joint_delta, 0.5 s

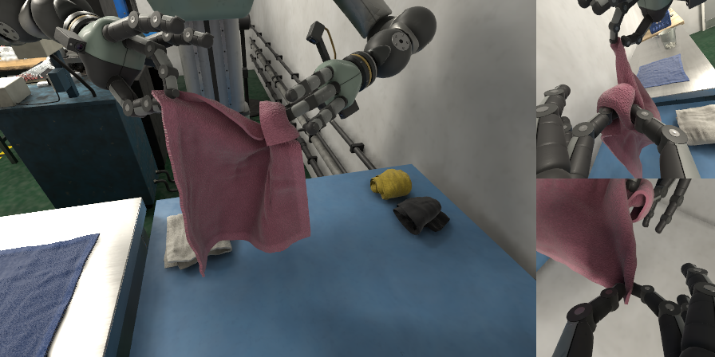R joints 37 57 -54 132 -12 -33 39, 566 -59 1255, 75 60 -28, -12 53 84, 0, tips 0 -8 145, 23 78 145, 0 10 148, -23 78 145. L joints 13 44 -16 113 -48 9 104, 539 89 1194, 38 -89 -24, -82 -22 -52, 1, tips 0 11 146, 23 -78 145, 0 -8 148, -23 -83 143. Torso joints 936. Base. Camera 904 4 1378, -77 14 -62, 19 98 -2

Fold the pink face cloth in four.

R516464480519553396274500t500526485i500500500m500461475r500500500 L489494493502517479473499t500474486m500538474r500495496 B500500500
